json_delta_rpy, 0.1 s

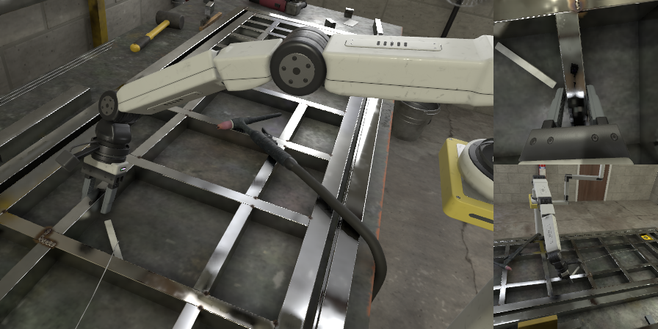R 734 95 773, 5 45 -89, 100 0 5, 33. Camera 350 510 1318, 19 -76 -62, -93 -34 13

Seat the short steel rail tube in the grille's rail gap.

{"arm": {"grip": 0.59}}
